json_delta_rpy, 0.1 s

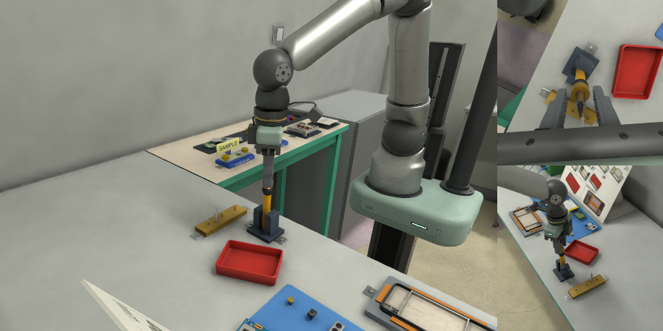R 489 -133 947, 0 0 -100, 82 58 0, 33. Camera 992 252 1255, -69 -60 -41, -67 75 2

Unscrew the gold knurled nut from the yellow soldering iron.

{"arm": {"position": {"x": -0.2, "y": 0.3, "z": -0.9}, "rotation": {"roll": 0.0, "pitch": 0.0, "yaw": -8.3}}}
